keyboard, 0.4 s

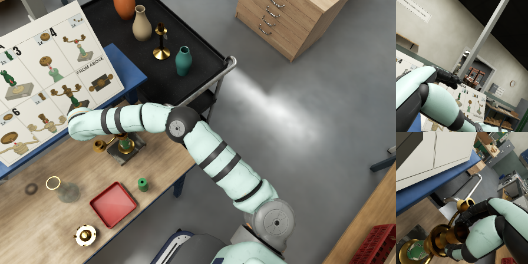R -184 869 400, -1 100 0, 69 0 73, 32, tips 13 17 104, 20 62 106, 6 62 106. L -347 518 -57, 62 6 78, 75 27 -61, 81, tips 13 10 103, 18 -89 104, 3 -89 105. Base. Camera 1952, 10 91 41, 99 -11 0

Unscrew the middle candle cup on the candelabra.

R> d1 w1 x1 thumb 0 2 1 index 0 -2 0 middle 0 -2 0 L> d1 w1
